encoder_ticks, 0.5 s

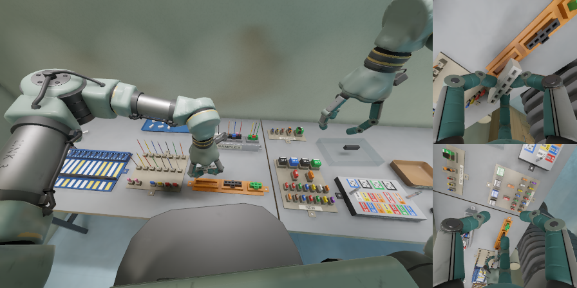R joints 133 66 -111 111 -112 126 21, 396 -373 289, 0 0 -100, -93 36 0, 58, tips 0 -37 146, 32 19 147, -32 18 147. L joints 98 14 -103 113 -112 93 -44, 388 5 100, -4 2 -100, -40 -91 0, 20, tips 0 17 131, 18 -12 131, -14 -8 133. Torso joints 308. Base. Camera 104 -9 561, 67 -6 -74, -9 -100 0
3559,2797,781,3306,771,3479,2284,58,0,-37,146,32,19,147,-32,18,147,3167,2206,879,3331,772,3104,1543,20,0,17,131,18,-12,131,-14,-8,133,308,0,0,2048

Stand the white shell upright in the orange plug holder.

3559,2797,781,3306,771,3479,2284,58,0,-37,146,32,19,147,-31,18,146,3127,2196,823,3332,737,3046,1410,5,-1,11,127,5,-5,124,2,-6,124,308,0,0,2048
